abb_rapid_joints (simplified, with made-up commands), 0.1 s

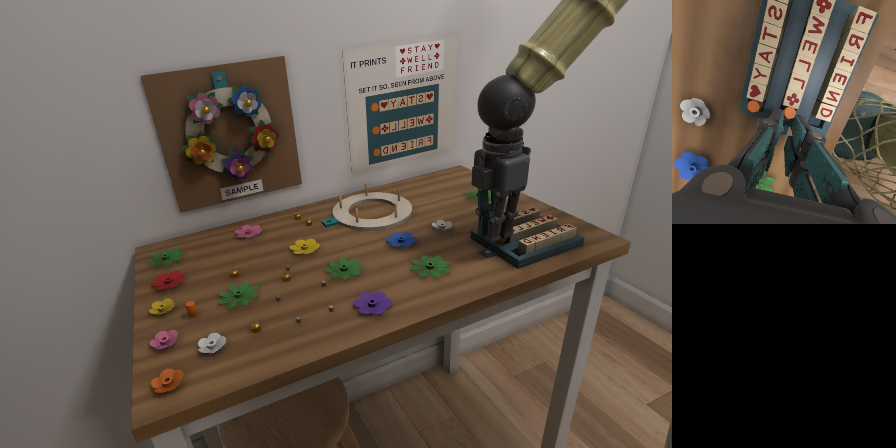R joints 142 28 22 128 -65 -41 -21, 572 -203 836, 0 -2 -100, -99 16 0, 14. Torso joints 529. Base. Camera 123 391 1235, 77 -44 -46, -53 -84 -9
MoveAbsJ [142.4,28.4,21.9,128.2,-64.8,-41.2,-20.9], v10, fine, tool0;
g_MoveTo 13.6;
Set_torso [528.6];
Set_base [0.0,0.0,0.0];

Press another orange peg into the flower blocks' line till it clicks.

MoveAbsJ [141.1,28.7,21.6,128.2,-65.7,-39.2,-20.6], v60, fine, tool0;
g_MoveTo 0.0;
Set_torso [527.2];
